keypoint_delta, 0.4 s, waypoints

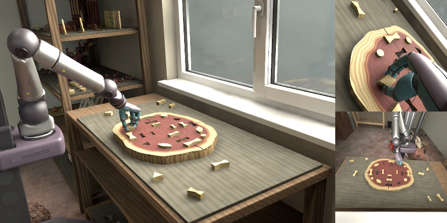R -201 519 1382, 0 100 1, 61 -1 79, 21, tips 16 28 125, 24 63 126, 6 64 125, -10 43 56, -22 42 51. Base. Camera 582, -2 31 95, 100 6 0

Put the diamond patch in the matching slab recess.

R499484499485501481514501518t500486499i500516499m500515500r500498504l501498502 B500500500
